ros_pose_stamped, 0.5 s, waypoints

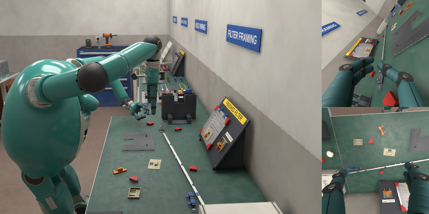R 449 -236 323, 0 0 -100, 0 100 0, 126, tips 0 -75 146, 12 74 147, -12 74 147. L 419 341 85, 52 -85 -7, -47 -22 -85, 6, tips 0 12 145, 12 -11 147, -12 -11 146. Base. Camera 409 -1377 676, 6 95 -30, 100 -6 0
right_pose: {position: {x: 0.4485, y: -0.2362, z: 0.3227}, orientation: {x: -0.001, y: 1.000, z: -0.001, w: 0.000}}
right_gripper: {position: 0.1261}
right_thumb: {thumb_x: 0.0000, thumb_y: -0.0749, thumb_z: 0.1456}
right_index: {index_x: 0.0115, index_y: 0.0736, index_z: 0.1467}
right_middle: {middle_x: -0.0115, middle_y: 0.0736, middle_z: 0.1467}
left_pose: {position: {x: 0.4195, y: 0.3407, z: 0.0849}, orientation: {x: -0.381, y: 0.624, z: -0.683, w: 0.004}}
left_gripper: {position: 0.0055}
left_thumb: {thumb_x: 0.0000, thumb_y: 0.0116, thumb_z: 0.1452}
left_index: {index_x: 0.0115, index_y: -0.0110, index_z: 0.1467}
left_middle: {middle_x: -0.0115, middle_y: -0.0111, middle_z: 0.1464}
base: {forward: 0.0000, left: 0.0000, turn_left: 0.000}

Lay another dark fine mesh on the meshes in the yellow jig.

right_pose: {position: {x: 0.4485, y: -0.2362, z: 0.3221}, orientation: {x: -0.001, y: 1.000, z: -0.001, w: 0.000}}
left_pose: {position: {x: 0.4502, y: 0.3817, z: 0.0944}, orientation: {x: -0.547, y: 0.397, z: -0.737, w: 0.003}}
left_gripper: {position: 0.0057}
left_thumb: {thumb_x: 0.0000, thumb_y: 0.0118, thumb_z: 0.1452}
left_index: {index_x: 0.0115, index_y: -0.0109, index_z: 0.1468}
left_middle: {middle_x: -0.0115, middle_y: -0.0112, middle_z: 0.1463}
base: {forward: -0.0001, left: 0.0001, turn_left: 0.000}
